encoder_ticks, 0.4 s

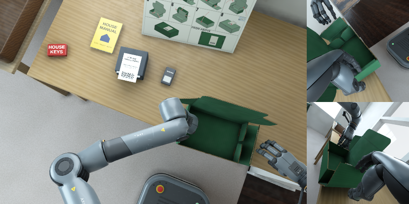R joints 0 48 -15 118 86 -50 -46, 492 -152 898, 18 37 -91, 40 82 41, 57, tips 17 10 123, 27 84 125, 6 84 125, -16 84 121. L joints 31 59 -47 112 77 -69 -38, 483 183 857, -2 24 -97, -7 97 24, 26, tips 17 -23 124, 25 -65 123, 6 -67 123, -15 -70 121. Torso joints 689. Base. Camera 378 253 1888, 15 6 -99, 37 -93 0
2053,2596,1877,3393,3029,1483,1529,57,17,10,123,27,84,125,6,84,125,-16,84,121,2405,2721,1515,3321,2924,1265,1611,26,17,-23,124,25,-65,123,6,-67,123,-15,-70,121,689,0,0,2048

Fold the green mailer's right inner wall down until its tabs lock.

2008,2470,1924,3262,3218,1484,1234,57,17,10,123,27,84,125,6,85,124,-16,85,121,2406,2714,1506,3305,2917,1265,1607,36,17,-23,124,26,-79,126,6,-74,126,-15,-69,121,688,0,0,2048
